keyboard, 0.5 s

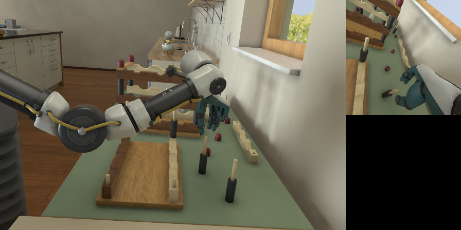R 125 300 787, 0 100 0, 64 0 77, 39, tips 15 20 125, 24 74 126, 6 74 125, -10 40 66, -21 39 60. Base. Camera 455, 2 32 95, 100 -7 0

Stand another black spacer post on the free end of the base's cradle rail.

> f57 s1
